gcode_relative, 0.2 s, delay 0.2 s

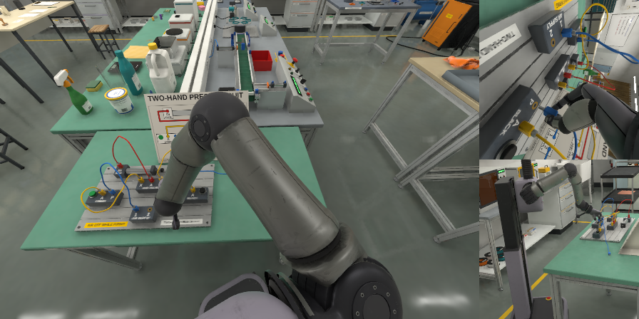R 512 21 90, 41 -54 -73, 72 69 -10, 5, tips 14 24 104, 14 46 105, 6 38 52, -8 36 47. Base. Camera 119 -34 668, 56 -27 -79, -44 -90 0

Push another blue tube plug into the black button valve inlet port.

G91 G1 X-0.8 Y0.3 Z-4.4 A-1.7 B-2.6 C0.0 S0.0
